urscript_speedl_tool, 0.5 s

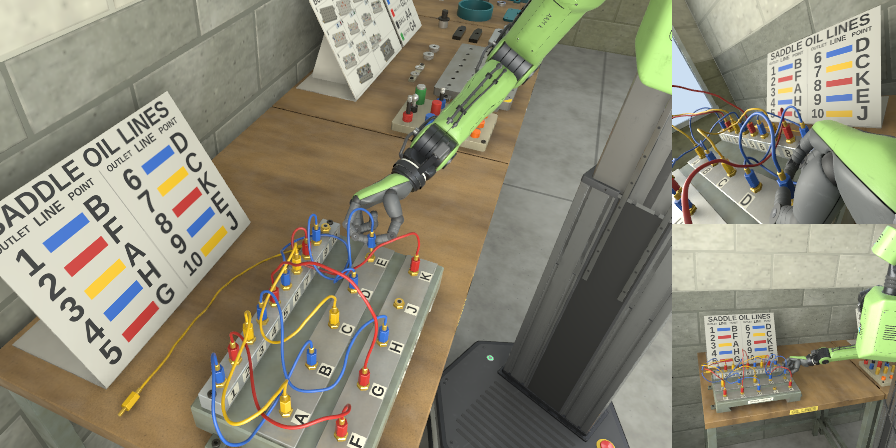R 74 609 647, -7 60 -80, -100 -4 5, 2, tips 18 34 106, 18 57 107, 6 45 63, -11 43 56. Base. Camera 706, 2 65 76, 100 -3 0

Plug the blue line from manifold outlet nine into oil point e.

speedl(in_tool([-0.020, -0.003, 0.017, 0.00, 0.05, -0.07]), a=5)
rq_move(254)
set_thumb([0.000, 0.000, 0.000])
set_index([0.000, 0.000, 0.000])
set_middle([0.000, 0.000, 0.000])
set_ring([0.000, 0.000, 0.000])
set_base([0.000, 0.000, 0.000])
